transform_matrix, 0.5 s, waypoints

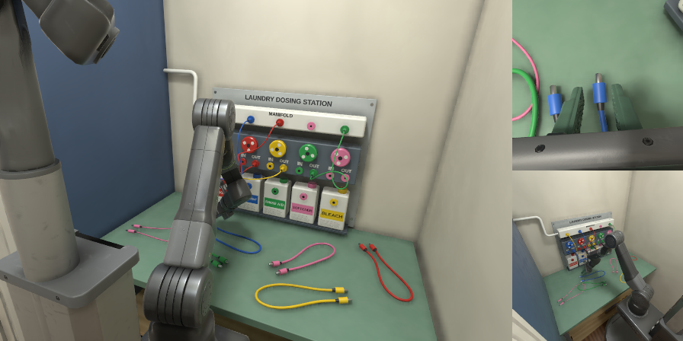R 605 213 52, 25 63 -73, 93 -36 0, 30. Base. Camera -345 -300 663, 89 31 -35, 34 -94 4
matrix: 0.263 0.933 0.246 0.605 0.685 -0.360 0.634 0.213 0.680 0.001 -0.733 0.052; gripper: 0.030
base: 0.000 0.000 0.000

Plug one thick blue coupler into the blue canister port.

matrix: 0.259 0.933 0.249 0.609 0.676 -0.359 0.643 0.222 0.690 0.001 -0.724 0.018
